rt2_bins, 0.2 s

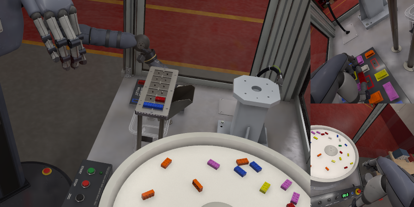R 611 -11 1379, 0 0 -100, 100 0 0, 96, tips 15 -12 123, 21 106 124, 4 106 125, -13 107 122, -28 104 102. L 254 627 777, 6 -14 -99, -78 -62 4, 16, tips 17 -25 107, 18 -67 108, 7 -45 63, -10 -43 56, -22 -42 51. Base. Camera 1146 -297 1721, -55 56 -62, 68 73 6

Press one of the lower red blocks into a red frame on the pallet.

0 128 128 128 128 128 128 0 128 128 128 128 128 128 128 128 128 128 128 128 128 128 128 128 128 127 128 128 128 254 128 128 128 128 128 128 128 128 128 128 128 128 128 128 128 128 128 128
